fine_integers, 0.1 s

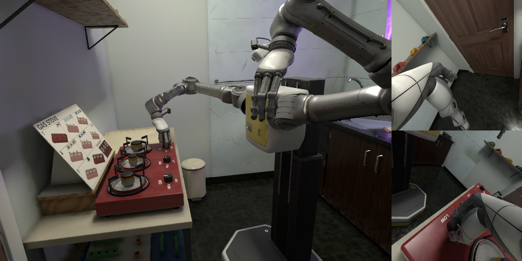R 538 -225 95, 0 0 -100, -21 98 0, 31, tips 15 27 135, 26 73 136, 7 73 136, -11 44 71. L 342 480 407, 0 0 -100, -71 -70 0, 104, tips 9 10 133, 25 -112 135, 6 -113 135, -11 -113 131. Base. Camera 645 1019 535, -21 -94 -28, -97 23 -4
53767,-22478,9534,3256,-31231,-2,3053,1456,2654,13472,2608,7310,13600,679,7343,13570,-1060,4360,7117,34225,48048,40662,28989,-12082,63,10370,877,991,13309,2491,-11246,13485,648,-11256,13531,-1138,-11323,13129,0,0,0

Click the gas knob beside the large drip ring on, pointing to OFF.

53777,-22460,9593,3258,-31229,-1,1486,1549,3300,13348,2519,6887,13514,680,7099,13553,-1060,4360,6917,34213,48065,40648,28987,-12081,59,10370,877,990,13309,2492,-11246,13485,648,-11256,13531,-1140,-11323,13129,8,-20,0
